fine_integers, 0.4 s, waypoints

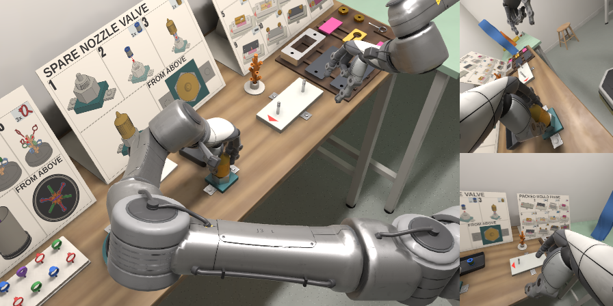R 535 14 1043, 18 43 -89, 93 -38 1, 38, tips 12 13 134, 16 88 135, 6 47 80, -11 43 71. L 561 283 918, 1 1 -100, -31 95 1, 29, tips 15 -26 134, 27 -70 135, 7 -72 135, -11 -44 64. Camera -91 665 1887, 53 -33 -78, -53 -85 0
53482,1425,104289,-23395,-15758,-5841,3850,1234,1274,13436,1627,8823,13547,642,4665,8038,-1110,4322,7127,56060,28262,91754,-4944,30945,135,2888,1455,-2601,13392,2660,-6986,13530,691,-7230,13549,-1097,-4436,6409

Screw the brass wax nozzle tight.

53505,1448,104271,-23386,-15757,-5836,3908,1226,1245,13439,1628,8841,13548,633,4707,7993,-1110,4322,7137,56114,28263,91699,9073,30065,102,1349,1855,-6801,11592,2260,-4786,12630,591,-5030,12449,-1097,-4536,6109
